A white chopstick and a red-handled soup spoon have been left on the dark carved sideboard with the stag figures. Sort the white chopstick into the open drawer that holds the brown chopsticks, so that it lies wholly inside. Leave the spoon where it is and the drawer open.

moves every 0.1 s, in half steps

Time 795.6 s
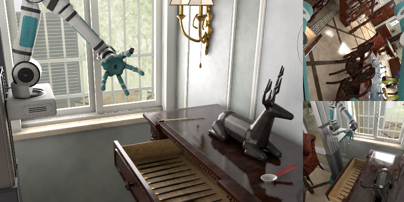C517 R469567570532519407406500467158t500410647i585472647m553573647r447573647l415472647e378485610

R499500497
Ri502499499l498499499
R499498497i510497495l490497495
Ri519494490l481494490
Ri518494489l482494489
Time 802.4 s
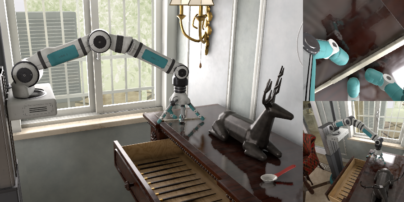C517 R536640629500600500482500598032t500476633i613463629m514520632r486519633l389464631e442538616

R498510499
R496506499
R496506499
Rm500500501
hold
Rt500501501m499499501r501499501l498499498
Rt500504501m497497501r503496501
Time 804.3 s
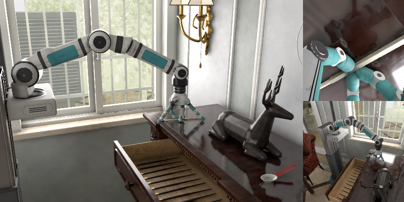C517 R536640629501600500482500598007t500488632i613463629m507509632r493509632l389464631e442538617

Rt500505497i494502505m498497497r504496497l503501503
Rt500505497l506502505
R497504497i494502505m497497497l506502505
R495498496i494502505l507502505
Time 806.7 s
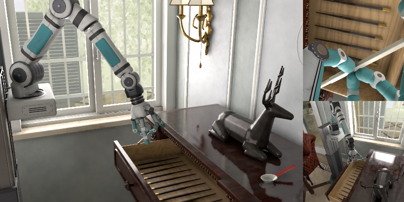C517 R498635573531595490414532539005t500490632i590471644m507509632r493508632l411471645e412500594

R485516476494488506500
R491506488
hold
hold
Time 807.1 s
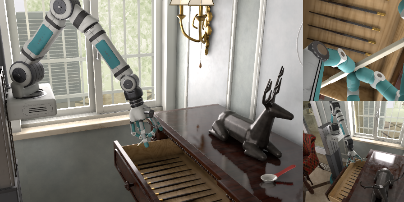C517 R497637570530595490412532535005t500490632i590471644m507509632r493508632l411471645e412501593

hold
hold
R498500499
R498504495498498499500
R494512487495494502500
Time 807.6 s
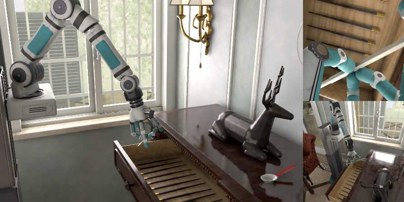C517 R497638570530595489411532533005t500490632i590471644m507509632r493508632l411471645e413501593

R495528479494488506500
R500548470493484508500
R509562469492486510500
R517568474493490508500
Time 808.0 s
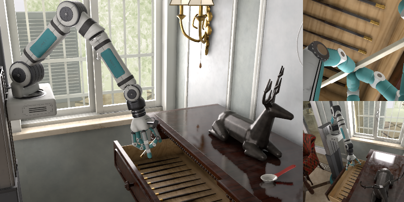C517 R498649564524596487406527523005t500490632i590471644m507509632r493508632l411471645e420508589

R523568483496494505500
R527568490499500504500
R527566495499508502500
R527566501503516499500
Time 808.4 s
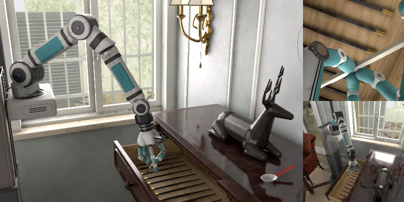C517 R504665561521597486406524525005t500490632i590471644m507509632r493508632l411471645e431521587

R521560505505524498500
R515548505507530498500
R513534507506534500500
R510524508506536500500
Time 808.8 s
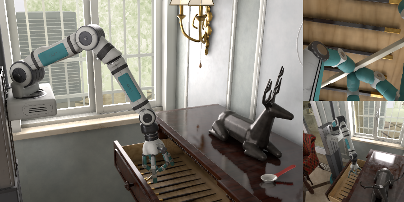C517 R508674563518597486413523544005t500490632i590471644m507509632r493508632l411471645e437531586

R509516510506536500500
R507510509506536500500
R509506510506536500500
R509506510506534502500
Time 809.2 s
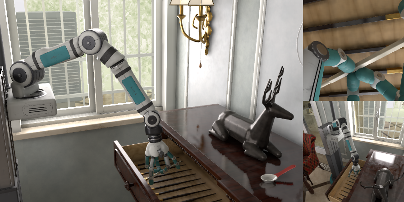C517 R510678565513598486431519570005t500490632i590471644m507509632r493508632l411471645e440536587

R509504510506534502500
R511504510504536501500
R512504508504536501500
R510508508504532501500
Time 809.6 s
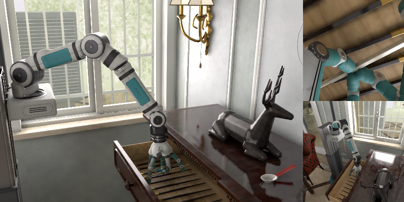C517 R513679567508599487451516586005t500490632i590471644m507509632r493508632l411471645e442540589

R506512506504528501500
R504512506502522501500t500504498i499500501m498497498r503494495
R502512505502514501500
R501512503
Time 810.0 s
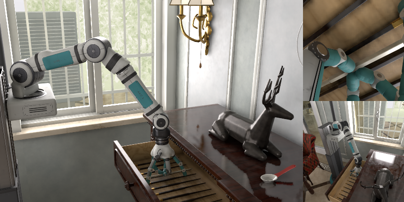C517 R514682568505599487464514592005t500490632i589471645m507509632r493508632l411471645e443544589

R499510502500502500500
R497504501500502500500
hold
hold
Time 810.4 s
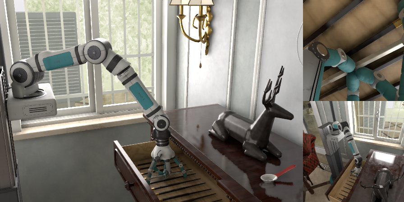C517 R514684568505599487465514593005t500489632i589471645m506509632r493508632l411471645e444546589

R498498499
Rt500502499m499498499r502497498
Rt500500499m500501500r500500501
Rt500499500r500501500
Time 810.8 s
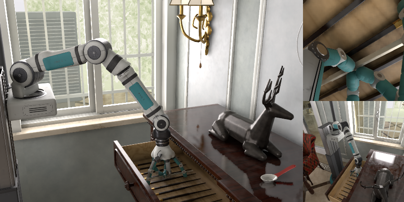C517 R514684568505599487465514593006t500489633i589471645m507509632r493508633l411471645e444546589

Rm500501500r499501500
Rt500499500m501501500r499501499
Rt500498500m501501500r499501500
Rt500495500i502499499m503504500r497504500l498500499
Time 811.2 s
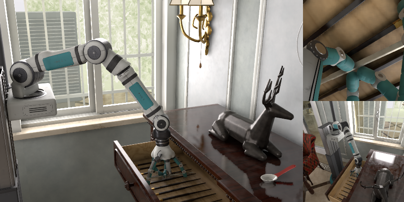C517 R514684568505599487465514593010t500487633i589471645m508510632r492509632l411471645e444546589

Rt500495500i512496493r497505500l488496493
Rt500496500i516495491m502504500l484495491
Ri516495490l485495490
R496492499500498500500i512496491l488496491
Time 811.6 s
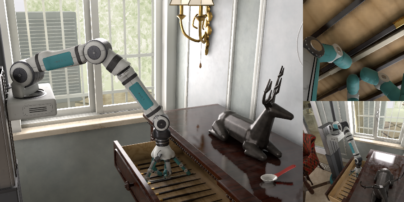C517 R514684568505599487465514593019t500482633i606466636m510514632r489514632l394466635e444546589

R494480498500492500500i508497493r500501500l496498496
R491474497498484499500l496499497
R487478493498474499500i503499497l496499496
R486482491500468500500
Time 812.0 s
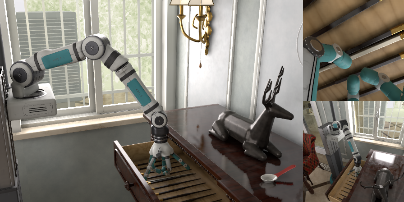C517 R513679567507599488451514586020t500482633i612463630m510515632r489514632l389464631e442541589

R484488490500464500500l497499497
R483490488498464499500
R481490487496464499500
R481488487496462499500
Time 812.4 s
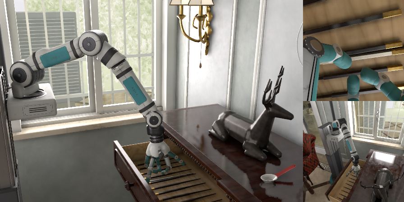C517 R510677564511599488430516569020t500482633i612463629m510515632r489514632l387464629e440537587

R481486487497462501500
R481478483497464501500
R480466478497464503500
R474448476495466502500t500496500m502503500r498503500
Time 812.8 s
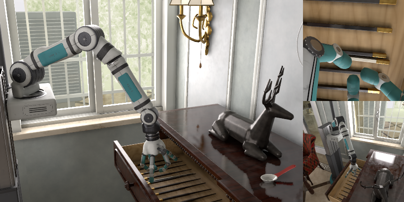C517 R506672560513599489413516546020t500482633i612463629m510515632r489515632l387464629e437531584

R467424474496474501500t500493500m504506500r496506500
R459406477495486496500t500490500m506508500r494508500
R454400486498498489500t500489500m507509501r494509501
R455398495502508484500t500489504m507509505r493509505
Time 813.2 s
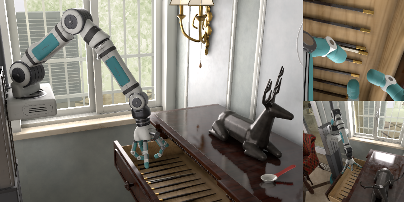C517 R497652556520597488411523539043t500470633i612463629m517524633r483523633l387464629e425515584

R458396500502514482500t500490508m507509509r493510509
R463396504504518482500t500491510m505507509r494509510
R464398506504520482500t500494508m505507508r495507508
R468402508506520483500m503504505
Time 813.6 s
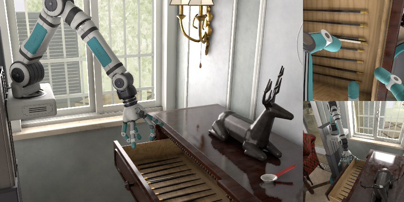C517 R490629556532594487421534551067t500459644i612463629m524534644r475534644l387464629e407498589

R470410508505518485500
R476430507504514489500
R483452505502510494500
R491472501503506497500t500498500
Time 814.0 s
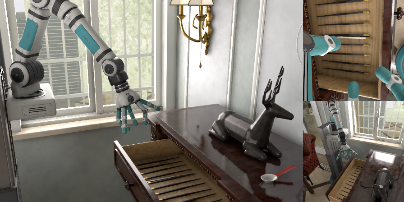C517 R486616558537592486429538559069t500459645i612463629m525535645r474535645l387464629e393490594

R498488499
hold
hold
R498498499
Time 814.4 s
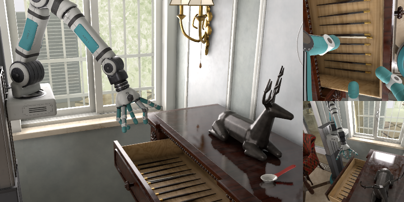C517 R486615558538592487430538560071t500457645i612463629m525535645r474535645l387464629e392490594

hold
hold
hold
hold
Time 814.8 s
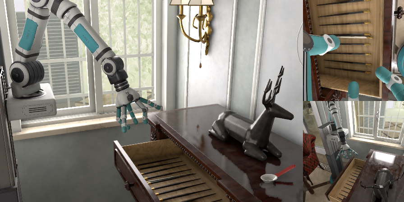C517 R486615558538592487430538560071t500457645i612463629m525535645r474535645l387464629e391490594

hold
hold
hold
hold
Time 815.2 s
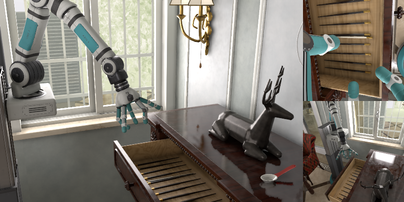C517 R486615558538592487430538560071t500457645i612463629m525535645r474535645l387464629e391490594

done
